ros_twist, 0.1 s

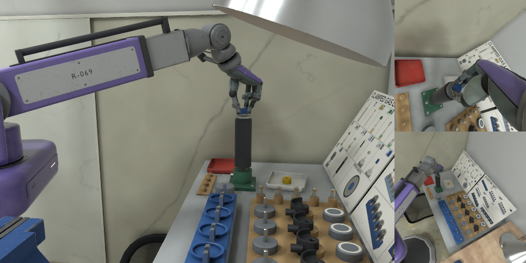R 654 271 225, 0 0 -100, 90 43 0, 15, tips 15 32 122, 24 62 123, 6 61 123, -8 31 78, -18 32 71. Camera 409 -803 392, 10 97 -21, 99 -10 -1

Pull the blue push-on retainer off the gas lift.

twist: {linear: {x: 0.000, y: 0.000, z: 0.000}, angular: {x: 0.00, y: 0.00, z: 0.00}}
gripper: {position: 0.012}
thumb: {thumb_x: 0.000, thumb_y: 0.000, thumb_z: 0.000}
index: {index_x: 0.001, index_y: -0.029, index_z: -0.006}
middle: {middle_x: 0.000, middle_y: 0.000, middle_z: 0.000}
ring: {ring_x: 0.000, ring_y: 0.000, ring_z: 0.000}
little: {little_x: 0.000, little_y: 0.000, little_z: 0.000}
